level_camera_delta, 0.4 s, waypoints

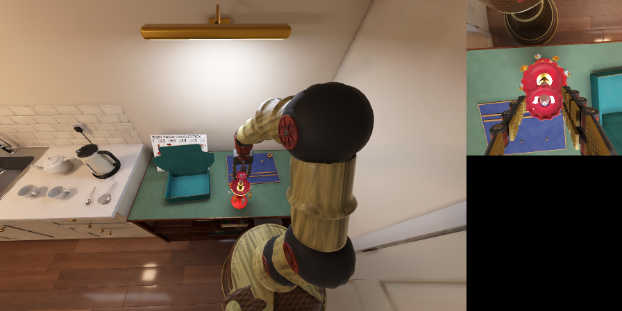R 46 715 446, 0 100 0, -100 0 -2, 55. Base. Camera 1082, 0 78 63, 100 0 0

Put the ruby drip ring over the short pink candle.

R501543499500500500491 B500500500
